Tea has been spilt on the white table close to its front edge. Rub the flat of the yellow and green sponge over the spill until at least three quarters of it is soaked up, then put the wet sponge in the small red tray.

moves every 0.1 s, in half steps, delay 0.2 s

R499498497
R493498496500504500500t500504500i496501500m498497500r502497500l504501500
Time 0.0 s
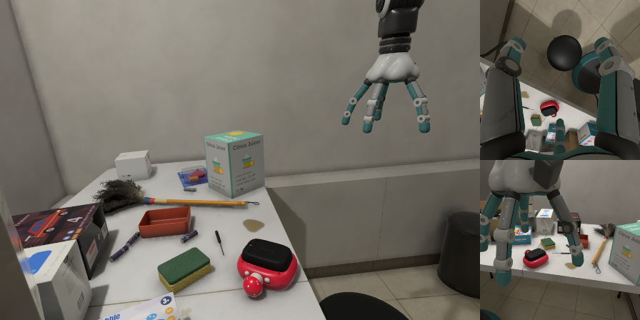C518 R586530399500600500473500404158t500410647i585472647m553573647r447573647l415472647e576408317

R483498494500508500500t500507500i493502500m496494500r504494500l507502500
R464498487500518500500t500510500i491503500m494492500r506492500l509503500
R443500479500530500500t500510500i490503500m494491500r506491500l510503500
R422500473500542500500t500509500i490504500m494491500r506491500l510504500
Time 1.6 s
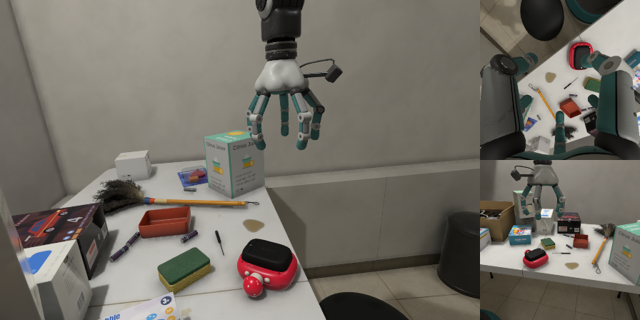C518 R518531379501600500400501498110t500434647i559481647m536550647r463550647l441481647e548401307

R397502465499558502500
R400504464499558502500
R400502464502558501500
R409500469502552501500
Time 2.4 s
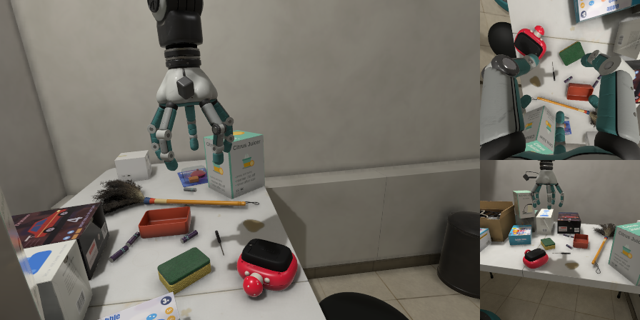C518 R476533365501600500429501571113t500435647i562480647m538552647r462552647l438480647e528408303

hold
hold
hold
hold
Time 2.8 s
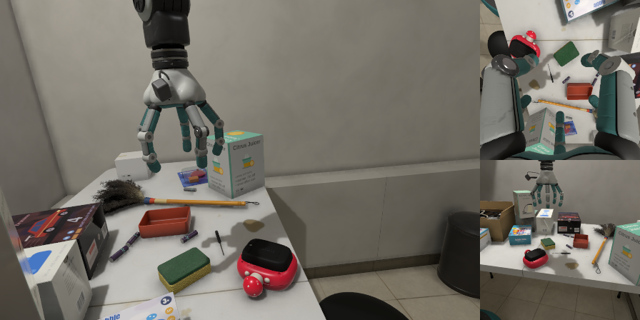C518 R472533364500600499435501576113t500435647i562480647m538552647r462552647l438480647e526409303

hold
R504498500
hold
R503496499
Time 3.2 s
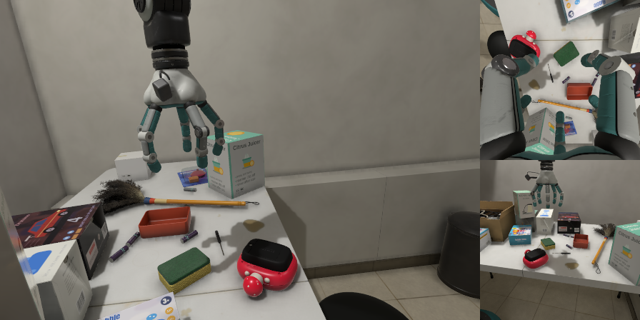C518 R472533364500600499435500576113t500435647i562480647m538552647r462552647l438480647e526409303

hold
hold
R501500498
R501506498e498508499
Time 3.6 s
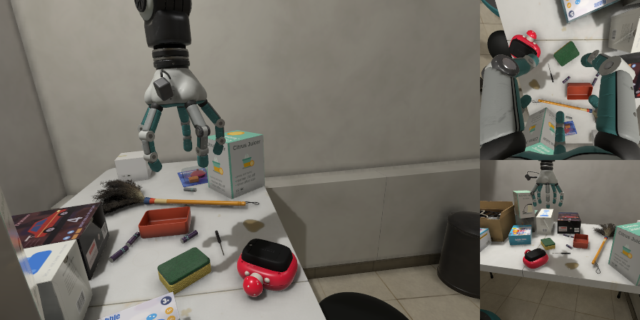C518 R472532364500600499435500576113t500435647i562480647m538552647r462552647l438480647e526409303

R503518499e498520499
R503530499e501532498
R503540499e498540499
R501548498e496544503
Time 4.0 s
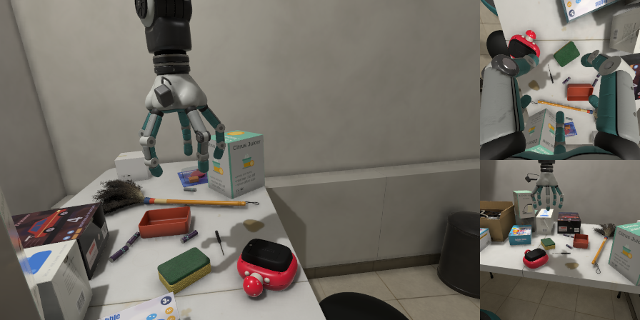C518 R472537364500600499435500576113t500435647i562480647m538552647r462552647l438480647e526413303

R501544498e497542501
R501538498e498540499
R503536499e501538498
R503538499e500540500
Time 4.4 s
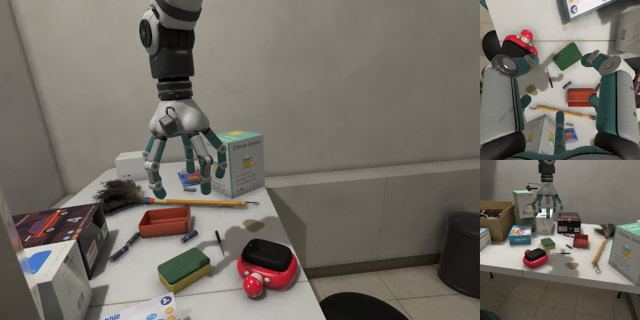C518 R472546364500600499435500576113t500435647i562480647m538552647r462552647l438480647e526420303

R501538498e498540499
R501534498e499538497
R501534498e501538498
R503536499e500540500
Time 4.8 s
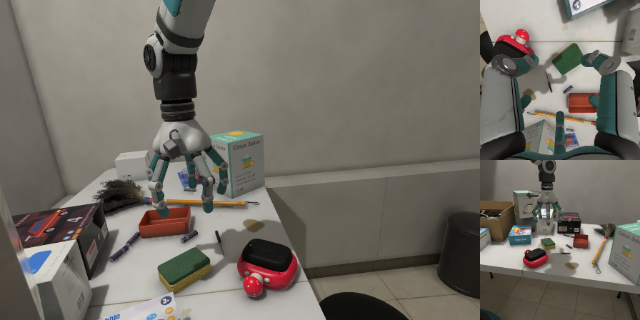C518 R472556364500600499435500576113t500435647i562480647m538552647r462552647l438480647e526431303

R503540499e498542499
R503540499e500542500
R501538498e498542499
R501536498e498540499
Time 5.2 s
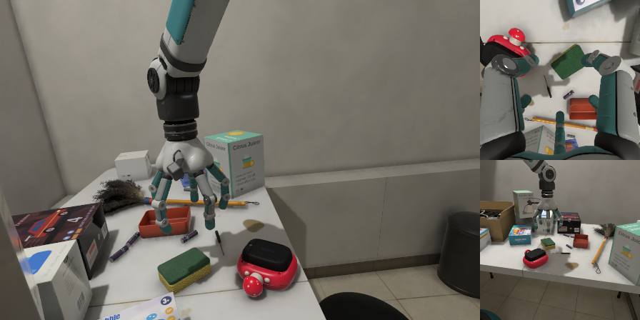C518 R473564364500600499435500576113t500435647i562480647m538552647r462552647l438480647e526438303

R501532498e501538498
R502524501e502532496
R503510499e502518496
hold
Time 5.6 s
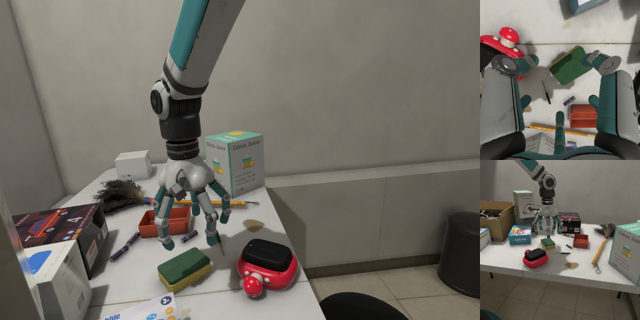C518 R472572364500600499435500576113t500435647i562480647m538552647r462552647l438480647e526448303

R501500498
hold
hold
R497504496
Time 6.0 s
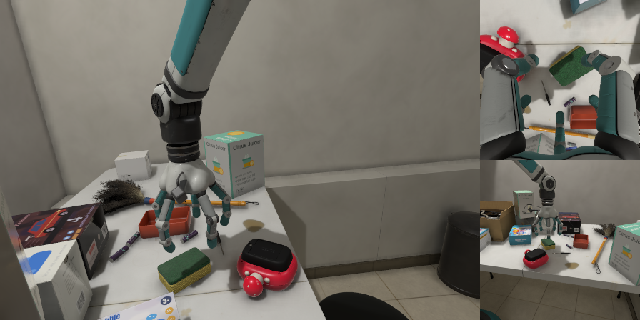C518 R472572364500600499435500576113t500435647i562480647m538552647r462552647l438480647e526449303

R492514494
R483528489502500501500
R476540486
R478546487
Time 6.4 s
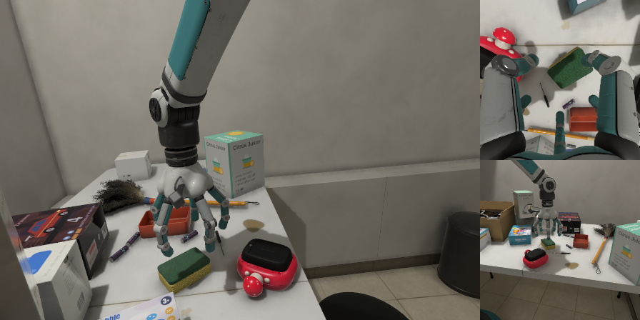C518 R471575363500600499435500576113t500435647i562480647m538552647r462552647l438480647e525450303

R485546490
R490546493500498500500
R495542496
R499532497
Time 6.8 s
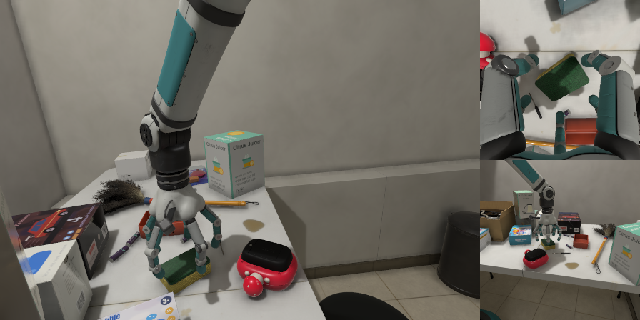C518 R466587361500600500435500576113t500435647i562480647m538552647r462552647l438480647e519457306

R501522498
hold
R503502499
hold
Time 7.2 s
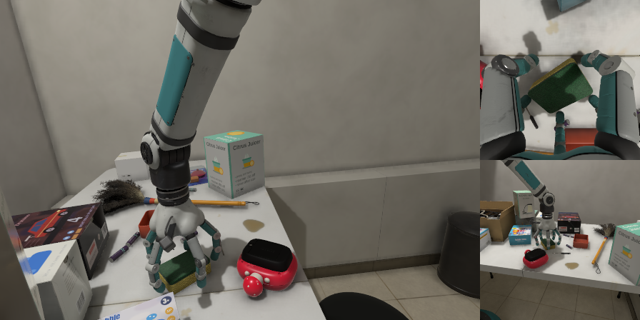C518 R466592361500600500434500575113t500435647i562480647m538552647r462552647l438480647e518460307

hold
R502496496t500503500i499500500m499499500r500499500l501500500
R502494496t500506500i496501500m497496500r502496500l504502500
Rt500509500i492503500m495494500r504494500l508503500
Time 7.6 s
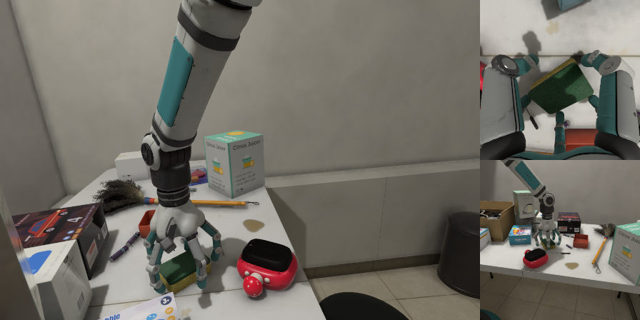C518 R466592361500600500434500575113t500435647i562480647m538552647r462552647l438480647e518460307

Rt500510500i490504500m494492500r506492500l510503500
R501498498t500509500i489504500m493491500r507491500l511503500
Rt500510500i489504500m493490500r507491500l511503500
Rt500510500i488503500m493490500r507491500l511504500
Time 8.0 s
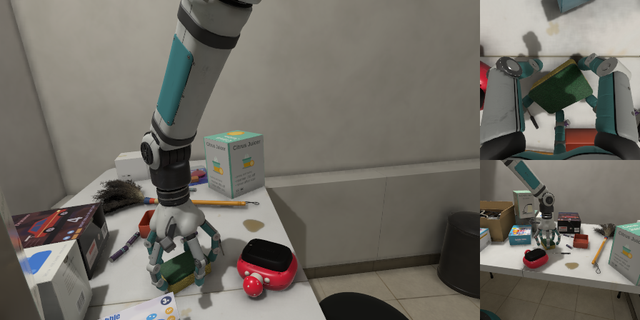C518 R466592360500600500434500575093t500446647i553483647m532545647r467545647l447483647e518459307

Rt500511500i488503500m493490500r507490500l512504500
Rt500511499i488504499m493490499r508490499l512504499
Rt500506500i488504499m496495499r504495499l505502499
Rt500504500i499501499m496494499r504494499l500500499
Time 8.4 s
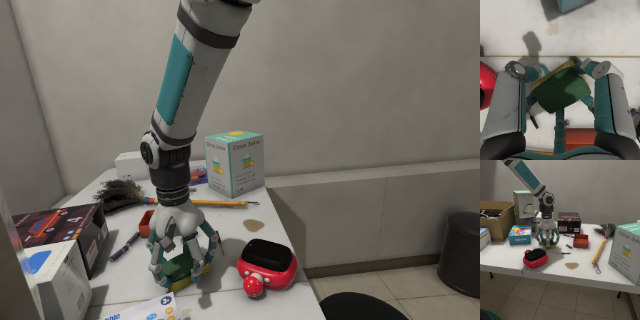C518 R466591360500600500434500575073t500457647i546485648m527537647r473537647l454485648e518459307

Ri495502499m497496499l505502499
Rt500507498i488504497m493489497r508489497l514505497
Rt500511496i479507494m489484494r512484494l522508494
Rt500513495i477508492m487482492r513482492l524508493
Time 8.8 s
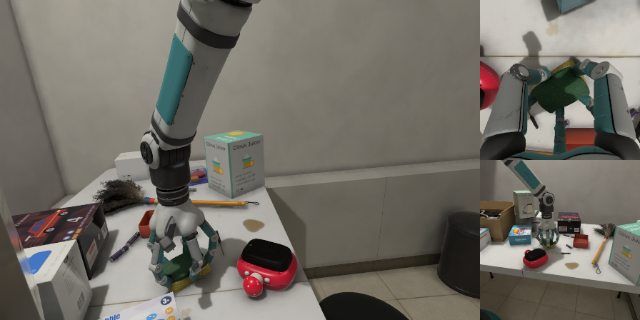C518 R466591360500600500434500575066t500462647i545485647m525535647r475534647l453485647e518459307

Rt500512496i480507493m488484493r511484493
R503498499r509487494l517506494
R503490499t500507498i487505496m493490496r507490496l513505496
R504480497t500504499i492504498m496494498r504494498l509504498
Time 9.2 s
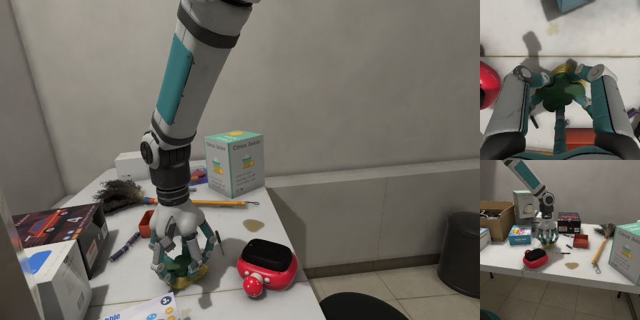C518 R466591360500600500434500575045t500471644i533488645m518525644r482525644l466488645e518459307

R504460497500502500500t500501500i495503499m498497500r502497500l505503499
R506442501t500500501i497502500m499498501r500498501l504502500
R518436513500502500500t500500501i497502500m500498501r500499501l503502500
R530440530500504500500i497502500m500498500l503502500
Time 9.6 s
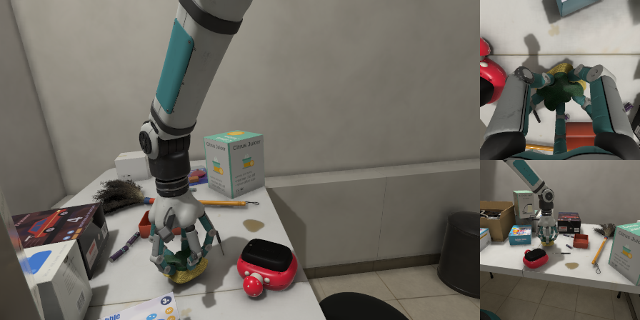C518 R466585360500600500435500576045t500471645i533488646m518526645r482526645l466488646e519456305

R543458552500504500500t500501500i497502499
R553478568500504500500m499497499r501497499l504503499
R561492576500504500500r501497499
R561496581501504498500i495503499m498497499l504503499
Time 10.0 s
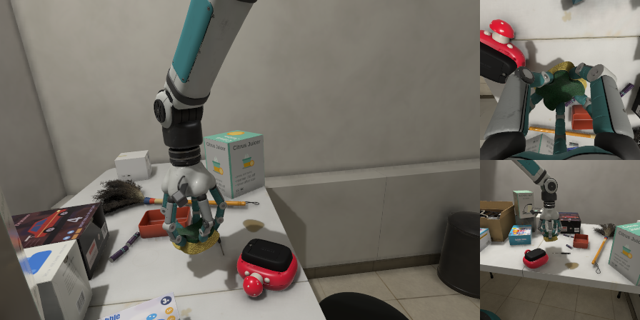C518 R474574369500600500437500578051t500468647i537487647m520529647r480528647l463487647e525451305

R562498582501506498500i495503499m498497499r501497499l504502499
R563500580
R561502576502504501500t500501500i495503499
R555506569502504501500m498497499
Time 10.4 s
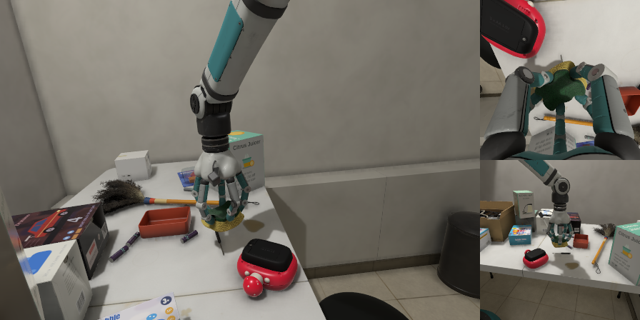C518 R489574389500600500440500580053t500468647i538487648m521530647r479530647l461486648e533456315

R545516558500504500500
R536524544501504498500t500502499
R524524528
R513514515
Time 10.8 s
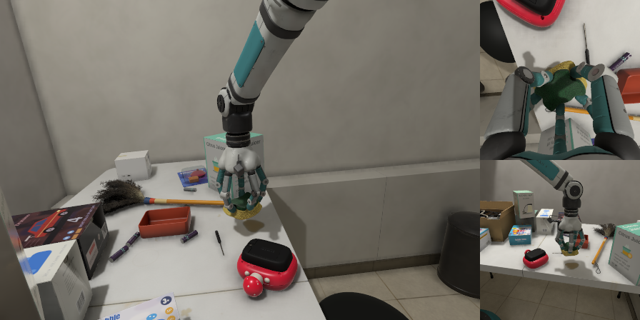C518 R499577401500600499442501582054t500467647i539487648m521530647r479530647l461486648e536462321

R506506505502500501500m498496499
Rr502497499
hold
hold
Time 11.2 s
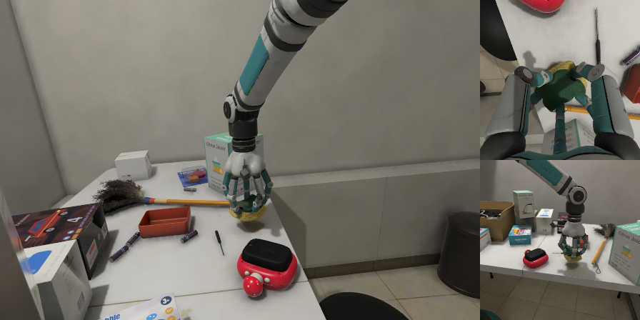C518 R501581405500600500443500582055t500467647i539487648m521530648r479530647l461486648e537466324

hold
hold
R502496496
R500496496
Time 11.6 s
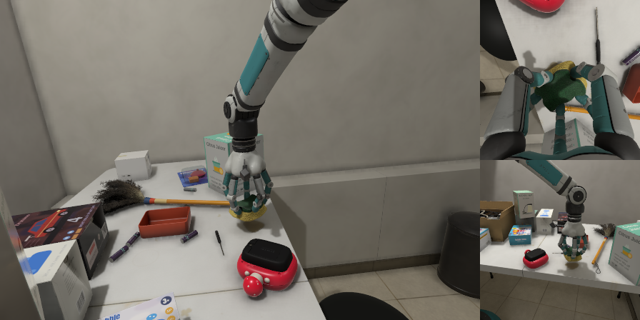C518 R501580405500600500443500582055t500467647i539487648m521530648r479530647l461486648e537466324

hold
hold
hold
R505502498
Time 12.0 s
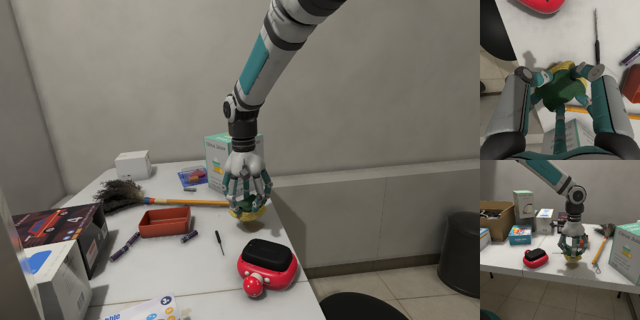C518 R501580404500600500443500582055t500467647i539487648m521530648r479531647l461486648e537465324

R509510500
R516522503
R521530503
R517532502
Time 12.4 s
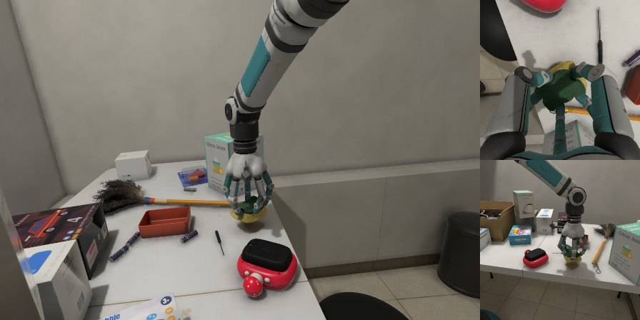C518 R502582405500600500443500582055t500467647i539487648m521530648r479531647l461486648e537466325

R513530500
R509528500
R506528501
R511518505
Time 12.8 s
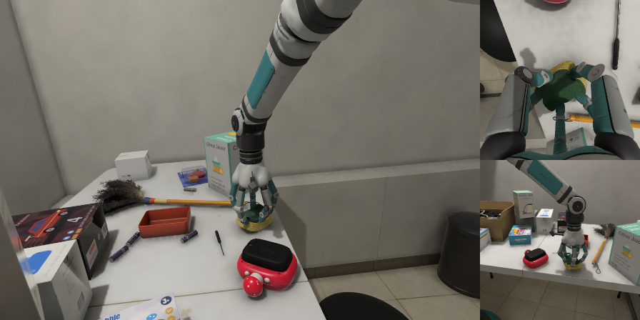C518 R505590405500600500443500582055t500467647i539487648m521530648r479531647l461486648e538469327

R518510509
R517506515
R512506521
R502504523
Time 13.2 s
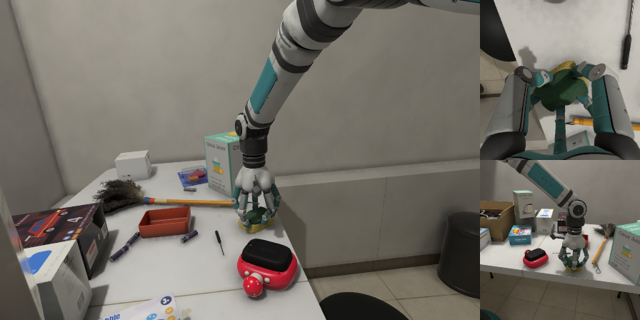C518 R508592408500600500443500582056t500467647i541486648m523531648r479531647l460486648e539472329

R493504523
R483504516
R478502509
R474504498
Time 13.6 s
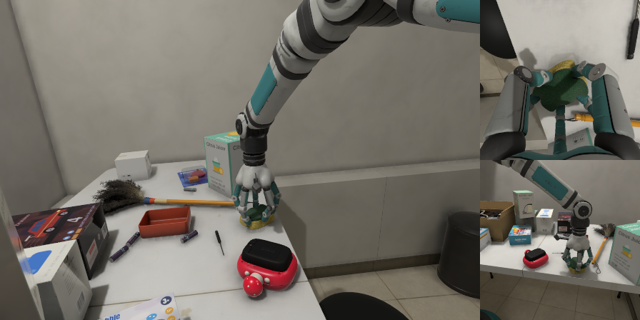C518 R507592412500600500443500582056t500467647i541486648m523530648r479530647l460485648e539476331

R477504489
R481504480
R488504474
R499504470
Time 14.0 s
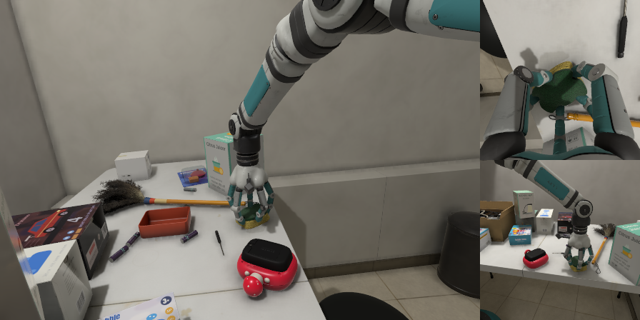C518 R503592412501600500443500582056t500467647i540486648m521530648r478531647l458485648e537478331

R508504470
R516502477
R523504485
R528504494
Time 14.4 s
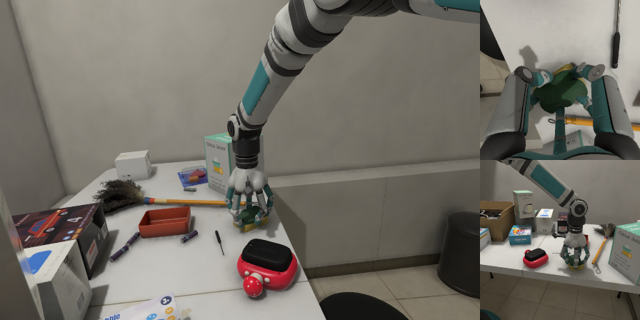C518 R503592407500600501442499582057t500468647i539487648m522532648r478532648l458486648e537472328

R526504502
R521504512
R515504519
R506504521
